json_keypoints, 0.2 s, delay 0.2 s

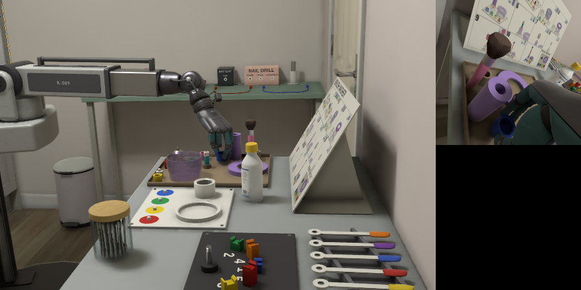R 691 -313 35, 0 0 -100, 51 -86 0, 26, tips 15 26 122, 24 67 123, 5 69 123, -9 30 74, -17 30 65. Base. Camera 495 -1719 466, 13 95 -28, 99 -14 -4
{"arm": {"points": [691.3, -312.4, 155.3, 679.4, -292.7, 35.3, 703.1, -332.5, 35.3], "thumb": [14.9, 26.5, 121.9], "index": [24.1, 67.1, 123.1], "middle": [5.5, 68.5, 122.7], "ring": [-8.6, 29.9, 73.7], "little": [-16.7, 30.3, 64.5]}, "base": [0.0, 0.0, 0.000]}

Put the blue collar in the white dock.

{"arm": {"points": [678.4, -328.7, 220.1, 670.1, -315.3, 100.1, 686.3, -342.4, 100.1], "thumb": [16.9, 45.2, 115.9], "index": [22.2, 56.0, 120.5], "middle": [5.5, 59.3, 119.8], "ring": [-8.5, 28.2, 67.7], "little": [-15.7, 29.3, 60.5]}, "base": [-0.2, 0.1, 0.000]}
